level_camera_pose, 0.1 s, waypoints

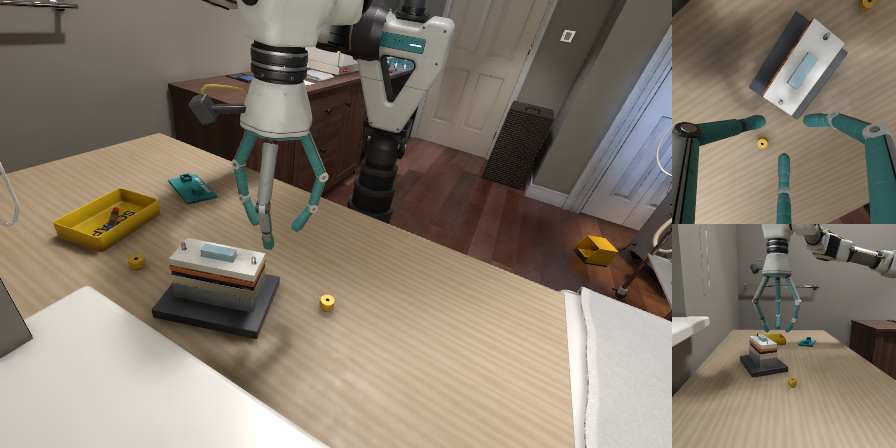R -49 286 400, 1 100 1, 6 -1 100, 53, tips 0 -32 199, 29 17 199, -29 17 199. Base. Camera 1214, 8 55 83, 99 -14 0
R488571350501600501506499600053t500500500i500500500m500500500 B500500500

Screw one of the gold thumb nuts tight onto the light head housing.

R503576350501600501502499600040t500504500i495497500m505497500
